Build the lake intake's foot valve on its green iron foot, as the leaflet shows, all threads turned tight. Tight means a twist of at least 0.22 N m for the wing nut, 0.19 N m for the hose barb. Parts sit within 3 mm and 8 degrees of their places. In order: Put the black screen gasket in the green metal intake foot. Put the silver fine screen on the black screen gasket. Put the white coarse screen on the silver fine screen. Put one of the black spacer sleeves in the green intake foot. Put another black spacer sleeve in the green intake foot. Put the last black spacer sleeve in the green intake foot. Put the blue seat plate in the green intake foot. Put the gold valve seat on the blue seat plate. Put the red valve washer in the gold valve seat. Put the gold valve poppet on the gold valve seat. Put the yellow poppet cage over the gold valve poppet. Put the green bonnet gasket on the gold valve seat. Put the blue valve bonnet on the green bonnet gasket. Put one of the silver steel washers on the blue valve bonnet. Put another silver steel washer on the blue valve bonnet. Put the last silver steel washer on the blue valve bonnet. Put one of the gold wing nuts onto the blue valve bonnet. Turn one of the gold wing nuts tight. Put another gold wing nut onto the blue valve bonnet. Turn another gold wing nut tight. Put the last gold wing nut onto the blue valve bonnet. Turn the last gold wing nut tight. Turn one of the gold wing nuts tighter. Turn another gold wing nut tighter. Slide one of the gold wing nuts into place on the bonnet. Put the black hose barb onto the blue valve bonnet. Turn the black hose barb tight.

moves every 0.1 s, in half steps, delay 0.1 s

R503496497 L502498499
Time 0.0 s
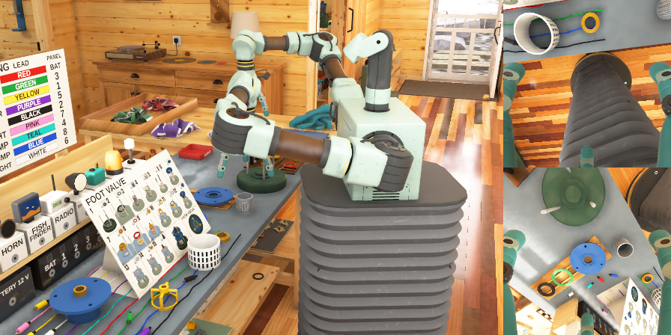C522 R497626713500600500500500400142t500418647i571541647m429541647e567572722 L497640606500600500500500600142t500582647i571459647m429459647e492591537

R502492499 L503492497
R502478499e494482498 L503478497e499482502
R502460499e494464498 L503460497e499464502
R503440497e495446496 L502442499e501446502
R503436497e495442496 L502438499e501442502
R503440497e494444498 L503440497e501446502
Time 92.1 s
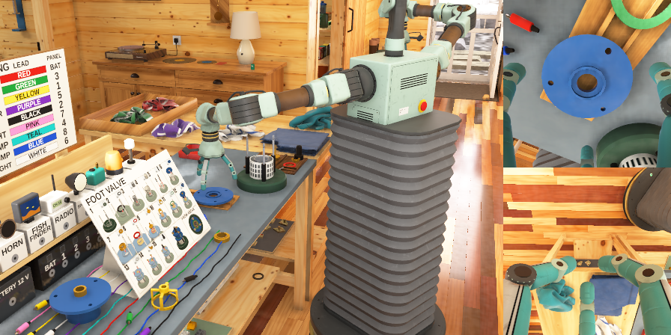C522 R670610850500600500421500439030t500477646i520512647m480512647e721556801 L465686693500600500435500576142t500582647i570459646m430459646e498605634

L502542499
L502530499
L501518498
L501510498
hold
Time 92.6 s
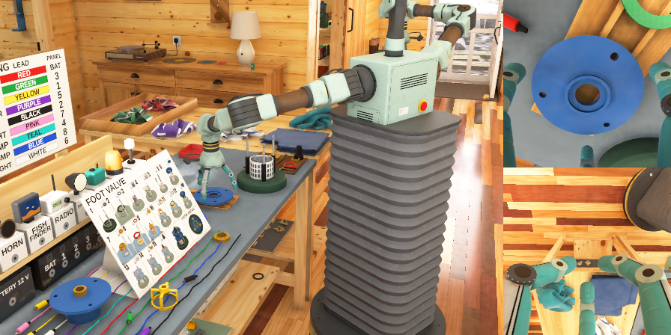C522 R670610850500600500421500439030t500477646i520512647m480512647e721556801 L465694693500600500435500576142t500582647i570459646m430459646e497608636

L502500501
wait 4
L502498501
hold
L502498501
hold
hold
Lt500501499i502499500m498499500
Lt500509495i508495496m492495496
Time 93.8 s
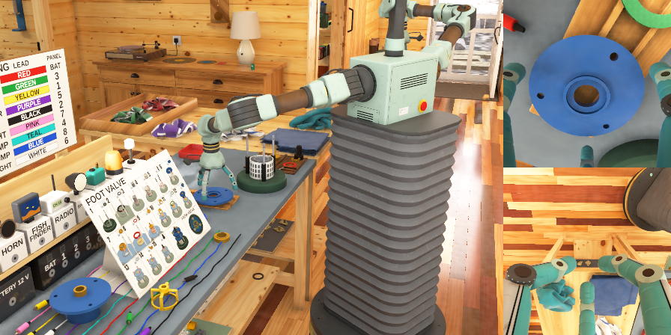C522 R670610850500600500421500439030t500477646i520512647m480512647e721556801 L465695694500600500435500576142t500582647i571459646m429459646e497608637

Lt500518488i517490489m483490489
Lt500524483i521488485m479488485
Lt500519485i518490485m482490485
Li511494490
Lm495497495
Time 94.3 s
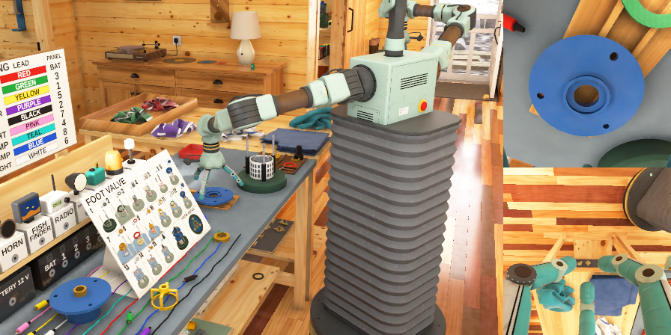C522 R670610850500600500421500439030t500477646i520512647m480512647e721556801 L465695694500600500435500576142t500607629i592447632m408447632e497608637

hold
hold
L502500499t500491507i492505506m510506507
L502506499500502500500t500488510i488506509m512507509
L502512499i489506508m511506508
L501518498t500495503i494503504m506503504
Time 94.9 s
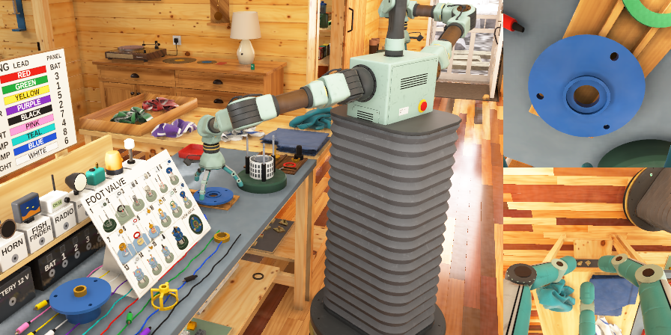C522 R670610850500600500421500439030t500477646i520512647m480512647e721556801 L466696694500600500435500576142t500599636i585451637m414451636e497609637

L501518498t500493504i495503503m506504504
L501518496t500496503i496502503m503502503
L501514496m503502503
L501510498t500498502
L502506499t500495502i492505504m509505504
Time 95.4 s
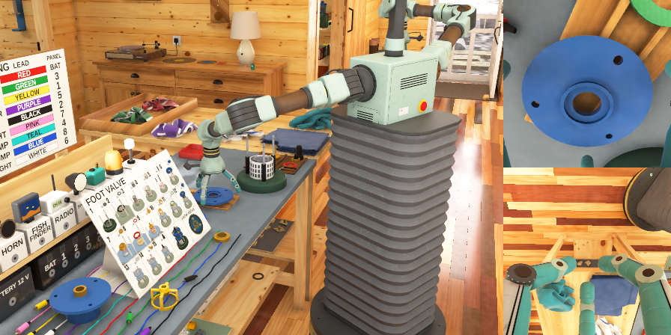C522 R670610850500600500421500439030t500477646i520512647m480512647e721556801 L466700693500600500436500576142t500594639i580454640m419453640e497610638

Lt500498501i500501500m501500500
L502500499
Li504498498
Lt500501500
Lm499500500
hold
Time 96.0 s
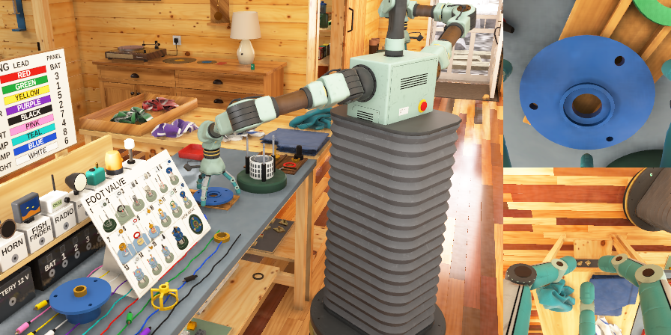C522 R670610850500600500421500439030t500477646i520512647m480512647e721556801 L466700693500600500436500576142t500592641i580454640m420454641e497610638

hold
Lt500491506i493503505m506504505
Lt500487506i490505506m511506506
Lt500488505i490506506m511506506
Lt500491502i490506503m510506503
Lt500502499i498502501m503502501
Lt500496501i490506504m510506504
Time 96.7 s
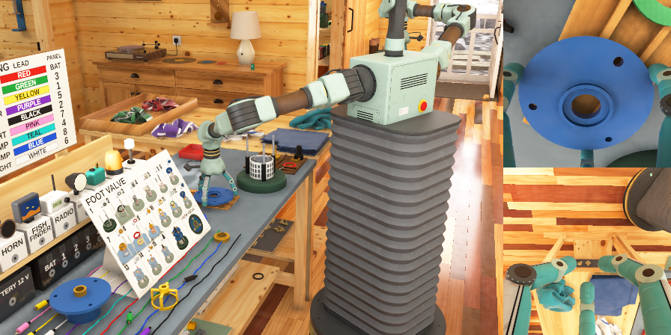C522 R670610850500600500421500439030t500477646i520512647m480512647e721556801 L466700693500600500436500576142t500581646i571459646m430460646e497610638

Lt500488504i481511506m519511506
Lt500486504i479511506m520511506
L500494500t500479505i474515506m526514505
L501484498
L501470498
L501452498m525514504
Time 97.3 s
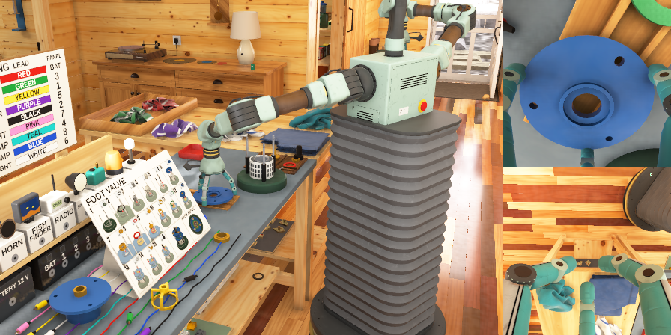C522 R670610850500600500421500439030t500477646i520512647m480512647e721556801 L466699693500600500436500577142t500579647i569461647m432461647e497610638

L502428499
L504400501
L510382507
L521374514
L535378529500502500500
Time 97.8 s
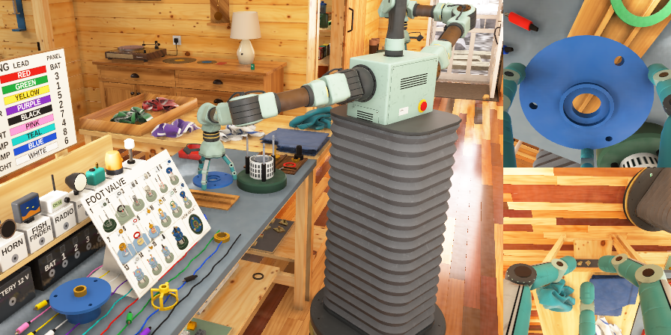C522 R670610850500600500421500439030t500477646i520512647m480512647e721556801 L466682694500600500436500576142t500579647i569461647m432461647e498605634

L552386542
L565400555
L577414564501502498500
L584424570501504498500
L589432574e474490561
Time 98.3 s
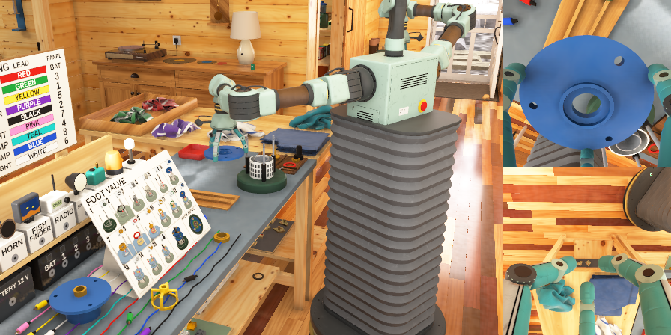C522 R670610850500600500421500439030t500477646i520512647m480512647e721556801 L478660705500600500436500577142t500579647i569461647m432461647e497601635

L591436574500504500500
L591438574m524515504
L593444575
L594450577500502500500
L591474574500504500500
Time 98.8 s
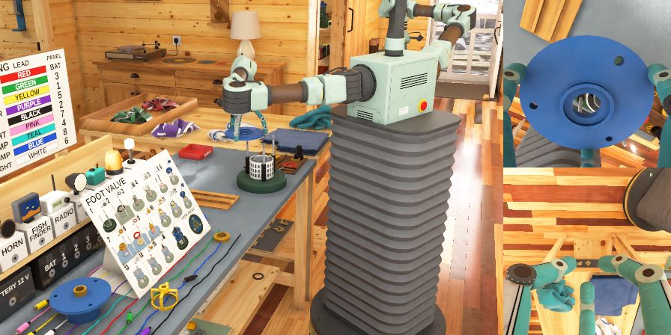C522 R670610850500600500421500439030t500477646i520512647m480512647e721556801 L497647721500600500438499578142t500579647i569461647m432462647e492599649

L579504565
L561534549
L537548530501502498500
L519546512
L508534502
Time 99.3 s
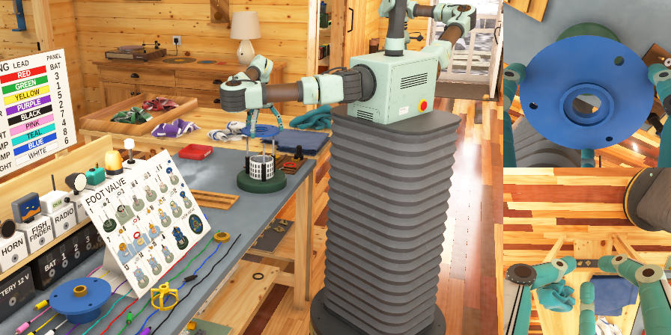C522 R670610850500600500421500439030t500477646i520512647m480512647e721556801 L511652733500600500440500580142t500579647i569461647m432462647e489603667

L502520499
Li475515505m524515505
hold
hold
hold
hold
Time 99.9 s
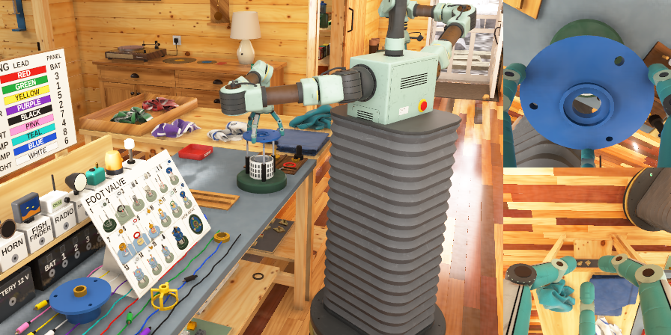C522 R670610850500600500421500439030t500477646i520512647m480512647e721556801 L512655733500600500440500580142t500579647i569461647m432462647e489605667

hold
L499496496i476516505
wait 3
L501498496
L501500496500498500500
L501502496
L501504498
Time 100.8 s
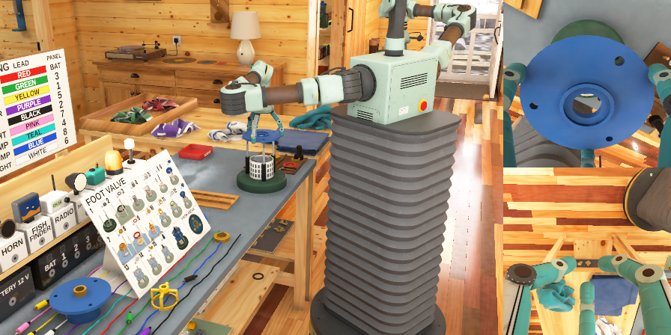C522 R670610850500600500421500439030t500477646i520512647m480512647e721556801 L512655733500600500439500579142t500579647i569461647m432462647e489605667

L501506498
L501508498
L501510498
L501508498
L501506498
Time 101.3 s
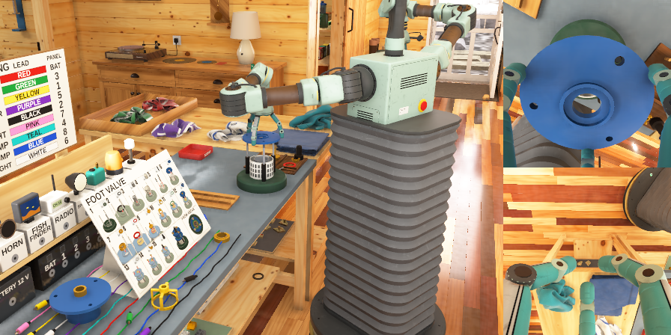C522 R670610850500600500421500439030t500477646i520512647m480512647e721556801 L511657733500600500439500579142t500579647i569461647m432462647e489606667

L501502498
hold
hold
hold
L501508496
L501518496
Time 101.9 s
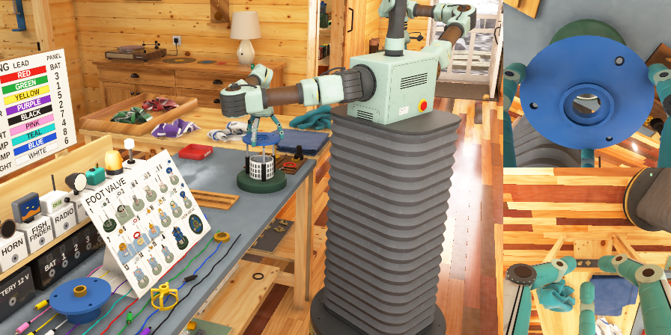C522 R670610850500600500421500439030t500477646i520512647m480512647e721556801 L511658733500600500439500579142t500579647i569461647m432462647e489606667

L501532496
L501540498i477516505m524515505
L501546498
L501554496
L501562496
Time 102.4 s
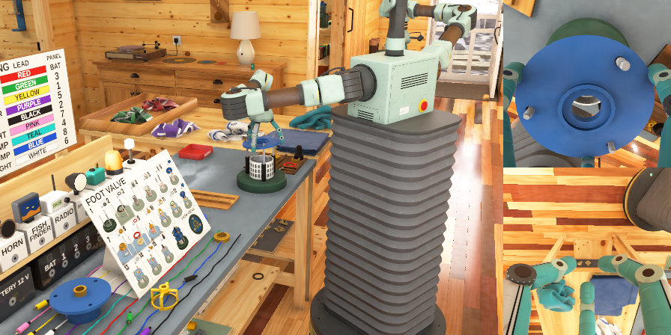C522 R670610850500600500421500439030t500477646i520512647m480512647e721556801 L512667733500600500439500579142t500579647i570462646m432463647e490611666

L501554496
L501544496
L501536496
L501526496
L501518498
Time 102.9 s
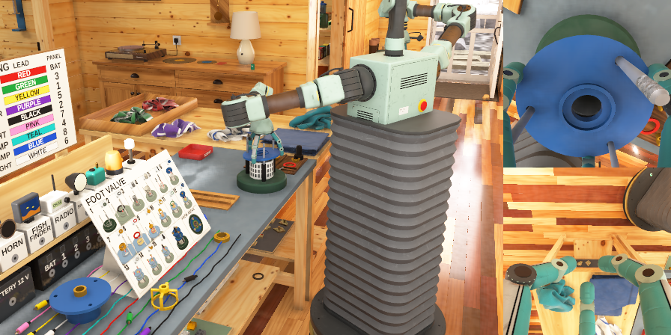C522 R670610850500600500421500439030t500477646i520512647m480512647e721556801 L512677733500600500439500579142t500579647i570461646m432463647e490616666

hold
Lm525512505
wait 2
Lt500490503i488508504m512506504
L501496496t500501500i500500501m500501500
L501488496t500502500i501499500m499500500
L499478496t500502500i502499500m498499500
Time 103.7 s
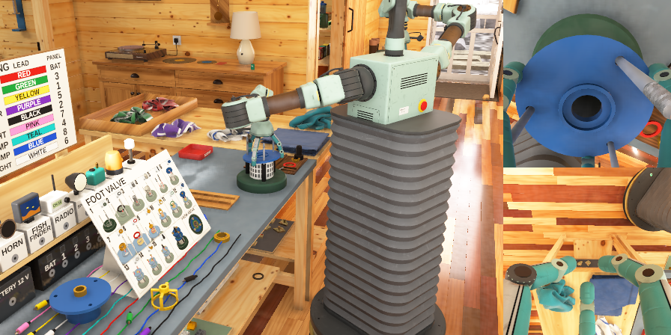C522 R670610850500600500421500439030t500477646i520512647m480512647e721556801 L512678733500600500439500579142t500581647i571461646m431462647e491616666

L499472498t500502499i502498499m498498500
L501474498t500506497i505497497m494495497
L501482498i504497497
Lt500504498i503497498m496496497
Li501498499
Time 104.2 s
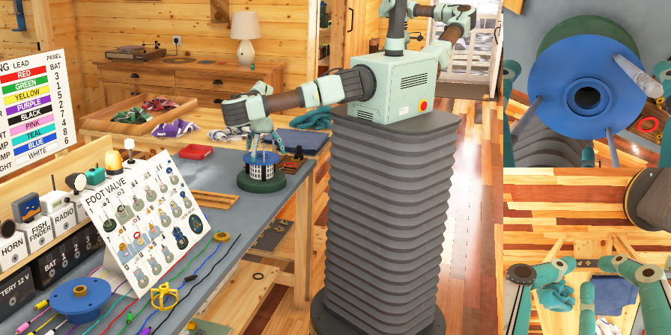C522 R670610850500600500421500439030t500477646i520512647m480512647e721556801 L512674733500600500439500579142t500587644i575458644m425459645e490614666

hold
Lm500499500
hold
L501490498t500487503i492504503m507503503
L501474498t500486503i489506503m510506503
L501446496t500489502i491505503m510506503
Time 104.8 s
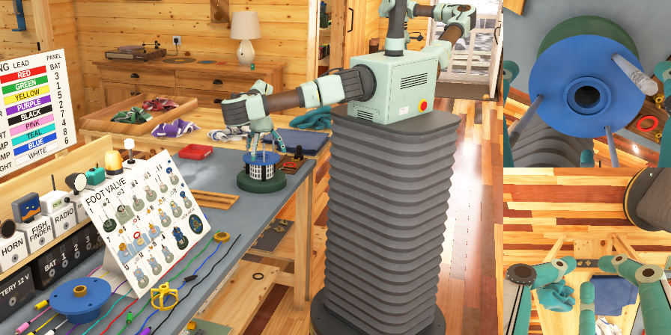C522 R670610850500600500421500439030t500477646i520512647m480512647e721556801 L511673733500600500439500579142t500582645i573458644m427458645e490614666

L500414494500498500500i491505501m509506501
L494396477500492500500t500501500i488507500m512507500
L487396452500484500500t500500501i489506500m511506500
L477420422500476500500t500493500i489506500m511506500
L470452395500466500500t500490500i489506500m511506500
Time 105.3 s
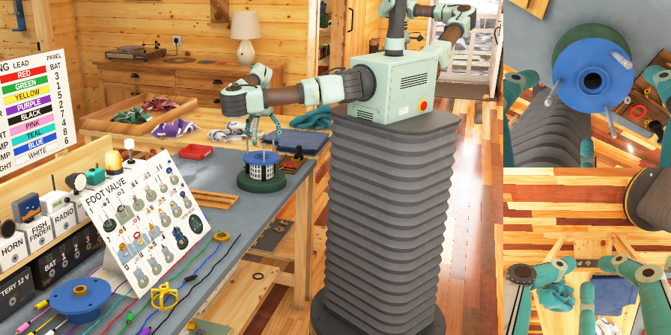C522 R670610850500600500421500439030t500477646i520512647m480512647e721556801 L509653727500600501433499574118t500574647i555468646m445468646e490604659

L464484379500460500500t500490499i489507500m511506500
L463508370498458499500t500491500i489506500m511506500
L461520370499458498500t500491500i489506500m511506500
L460524372498458499500t500491500i491505500m509506500
L462526372500458500500t500490500i496503500m504503500
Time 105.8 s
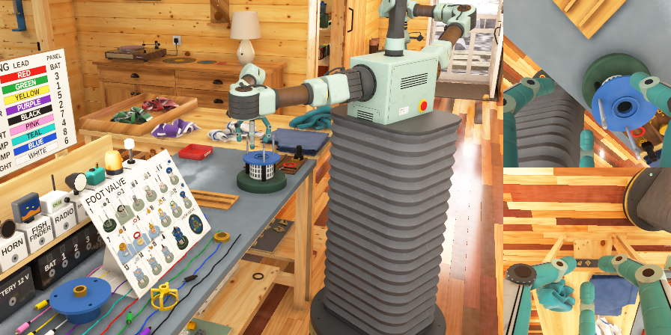C522 R670610850500600500421500439030t500477646i520512647m480512647e721556801 L501654700501600500414500551083t500558647i539477646m461477646e500599630

L462526372500458500500t500490500i497502500m503502500e575468386
L462526372500458500500t500490500m502501500e583464395
L462526372500458500500t500490500i498501500e580470411
L462526372499458502500t500497499i493504499m507504499e579468423
L462524372499458502500t500498500i499500500m501500500e576476433
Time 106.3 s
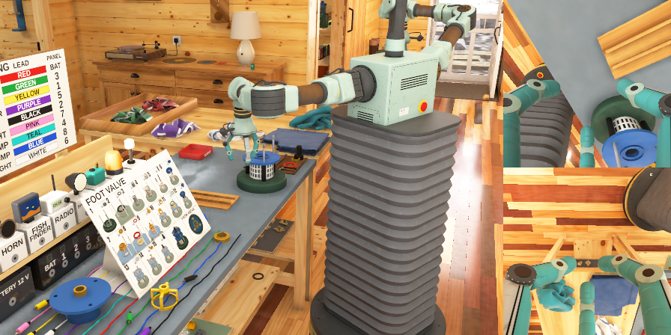C522 R670610850500600500421500439030t500477646i520512647m480512647e721557801 L494660676501600500403501525070t500545647i537479646m464479646e514592611

L462526372500458500500t500496500i496502500m504502500
L462526372500458500500t500497501i502499501m497498501
L462526372500458500500t500498500
L462526372499458502500
L462530372498460501500e541504474
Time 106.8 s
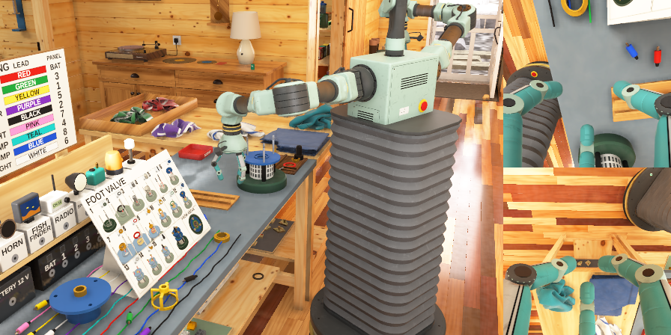C522 R670610850500600500421500439030t500477646i520512647m480512647e721556801 L485666649501600501400501494066t500542647i535480647m465480647e529588599

L463538377498460501500e531512480
L467556386500464500500
L472576402500468500500
L479594423499476502500
L487606450499484502500
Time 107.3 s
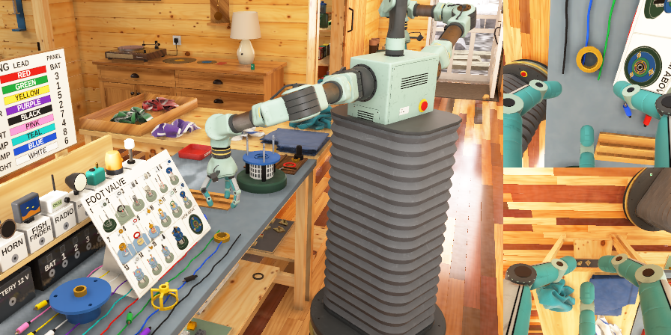C522 R670610850500600500421500439030t500477646i520512647m480512647e721556802 L478678625501600501405501468067t500542646i535480647m464479647e535590595

L493600473e473542513
L499584489498496501500e475536514
L501560496
L502538499
L502520499
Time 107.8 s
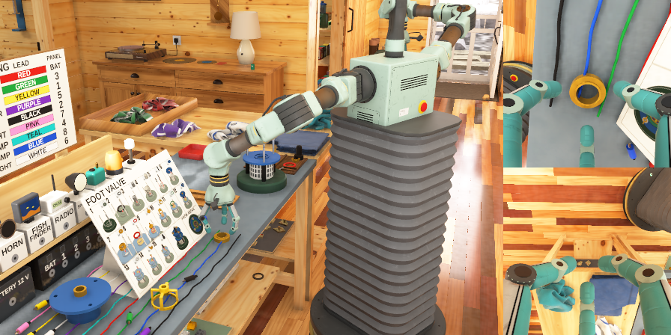C522 R670610850500600500421500439030t500477646i520512647m480512647e720557801 L476697620500600500407500462067t500542646i535480647m464479647e530598598

hold
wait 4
L502498501
L503498503
hold
hold
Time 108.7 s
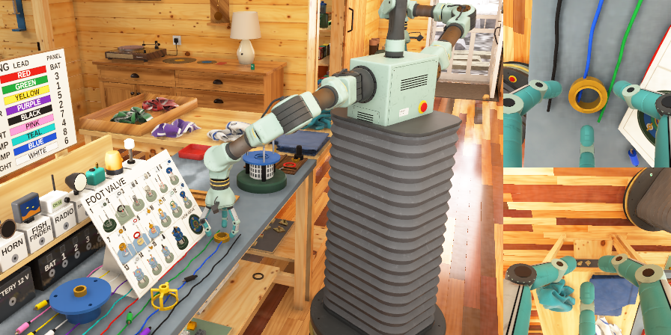C522 R670610850500600500421500439030t500477646i520512647m480512647e720557801 L477698620500600500407500462067t500542646i535480647m464479647e529599598

hold
hold
L501510498
L499520498
L498524499
L498520499
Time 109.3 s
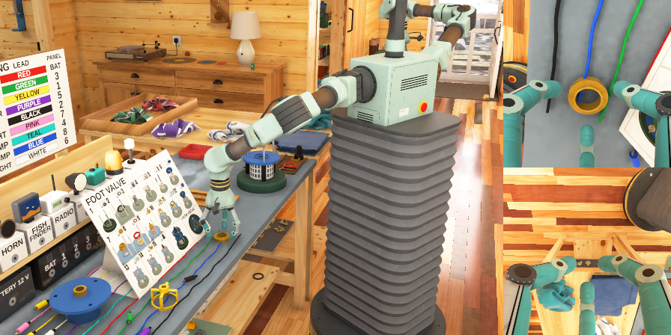C522 R670610850500600500421500439030t500477646i520512647m480512647e720557801 L477700621500600500407500462067t500542646i535480647m464479647e529599598

hold
L502504499
hold
hold
hold
